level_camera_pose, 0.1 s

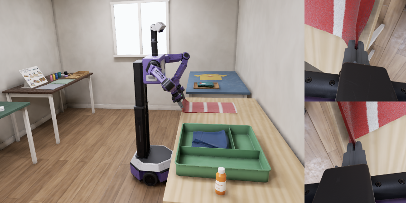R 257 772 2273, 44 89 -9, 88 -45 -17, 3. L 312 772 2569, 44 90 -8, -88 45 17, 4. Base. Camera 831, -1 30 95, 100 4 0
R564693818544589491588455483003 L578693892544590492412545517004 B500500500

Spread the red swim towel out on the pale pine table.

R562699819546588492587453483000 L576699893546589491413546517000
